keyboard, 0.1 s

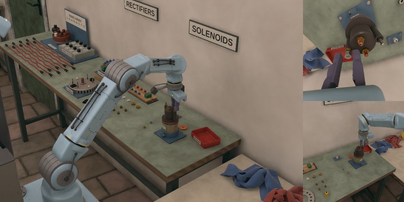R 91 913 1621, 0 100 0, -43 0 90, 22. Camera 1080, 0 48 88, 100 1 0

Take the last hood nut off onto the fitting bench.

> d2 e12
